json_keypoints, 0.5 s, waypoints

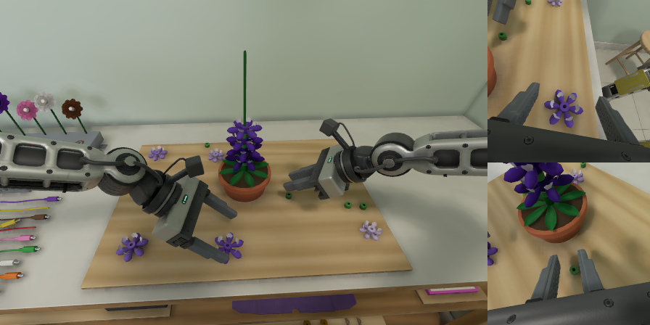R 465 -197 69, 46 58 -67, 79 -62 0, 26. L 362 -29 68, -24 -70 -67, -95 32 0, 80. Base. Head -11 42. Camera 122 -16 461, 73 -14 -67, -19 -98 0
{"right": {"points": [409.9, -267.1, 148.9, 446.9, -182.8, 68.4, 483.5, -211.5, 68.6]}, "left": {"points": [390.8, 55.4, 148.6, 314.6, -12.7, 68.1, 409.7, -45.0, 68.2]}, "base": [0.0, 0.0, 0.000], "head": [-0.194, 0.734]}

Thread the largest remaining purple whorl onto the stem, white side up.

{"right": {"points": [410.2, -267.1, 107.0, 447.4, -183.0, 26.4, 483.9, -211.7, 26.6]}, "left": {"points": [391.0, 55.4, 148.9, 314.8, -12.7, 68.3, 409.9, -45.1, 68.4]}}
